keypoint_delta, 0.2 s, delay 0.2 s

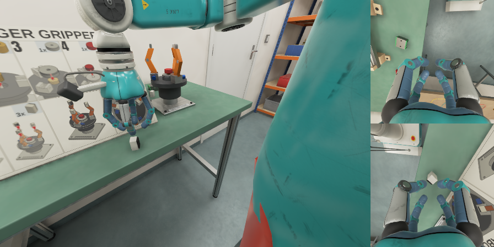R -126 169 254, -1 100 -1, -24 1 97, 34, tips 0 -23 123, 23 0 123, 0 24 123, -24 0 123. L -534 -5 -182, -2 100 -4, 99 2 11, 23, tips 0 18 123, 18 0 123, 0 -18 123, -18 0 123. Base. Head -53 33. Camera 237, 0 55 84, 100 0 0

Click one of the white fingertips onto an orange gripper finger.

R491506491503501510504500501t500500500i500500500m500499500r500500500 L501500501505500500496500499t500501500i501500500m500500500r500500500 B500500500 E500500
